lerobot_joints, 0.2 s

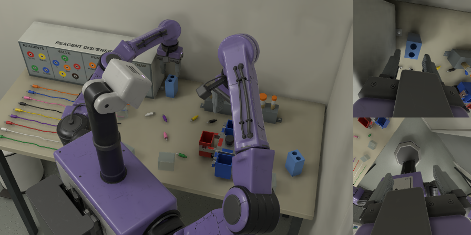R joints 165 30 66 87 31 -148 115, 333 -131 560, 0 0 -100, 0 -100 0, 94. L joints 97 41 61 34 -37 -97 50, 625 509 128, 0 0 -100, 53 -85 0, 52. Torso joints 750. Base. Camera -264 -684 1414, 42 55 -72, 78 -63 -2
{"right_j1.pos": 164.6, "right_j2.pos": 30.4, "right_j3.pos": 66.1, "right_j4.pos": 86.8, "right_j5.pos": 31.5, "right_j6.pos": -147.7, "right_j7.pos": 115.2, "right_grip.pos": 100, "left_j1.pos": 96.7, "left_j2.pos": 41.4, "left_j3.pos": 60.7, "left_j4.pos": 33.7, "left_j5.pos": -36.9, "left_j6.pos": -97.1, "left_j7.pos": 50.5, "left_grip.pos": 56, "t1.pos": 749.6, "forward.pos": 0.0, "left.pos": 0.0, "turn_left.pos": 0.0}

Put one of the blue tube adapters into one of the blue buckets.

{"right_j1.pos": 164.6, "right_j2.pos": 30.3, "right_j3.pos": 66.1, "right_j4.pos": 86.8, "right_j5.pos": 31.5, "right_j6.pos": -147.7, "right_j7.pos": 115.2, "right_grip.pos": 100, "left_j1.pos": 92.9, "left_j2.pos": 39.7, "left_j3.pos": 60.5, "left_j4.pos": 30.7, "left_j5.pos": -36.8, "left_j6.pos": -93.8, "left_j7.pos": 47.8, "left_grip.pos": 56, "t1.pos": 749.5, "forward.pos": 0.0, "left.pos": 0.0, "turn_left.pos": 0.0}
